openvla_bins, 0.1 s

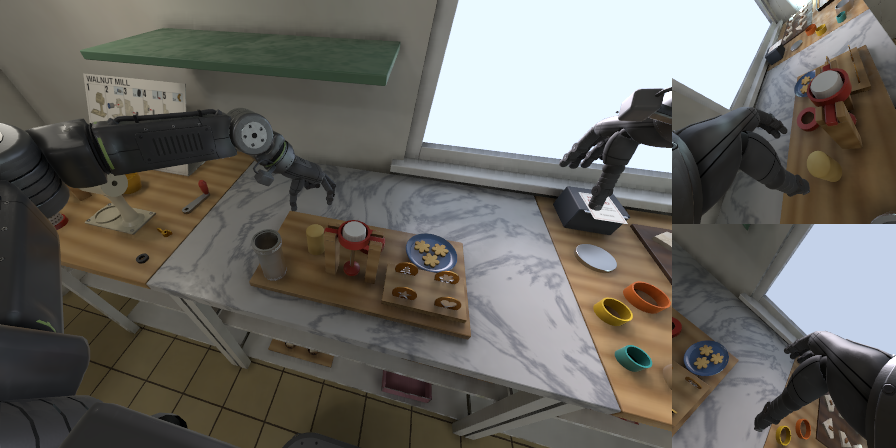R 345 -62 367, 0 70 72, 25 -69 68, 81, tips 13 -10 103, 18 89 104, 3 90 105, -11 90 102, -24 88 86. L -54 -47 581, 0 70 71, -94 24 -23, 67, tips 13 0 105, 20 -79 105, 5 -81 105, -8 -33 56, -18 -33 50. Base. Head 14 46. Camera 1359, 0 -70 -72

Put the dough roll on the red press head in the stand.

128 128 128 128 128 128 255 128 128 128 128 128 128 128 128 128 128 128 128 128 128 128 128 134 135 128 129 129 209 128 135 127 128 124 128 128 126 128 128 127 128 128 128 129 128 128 128 128 128
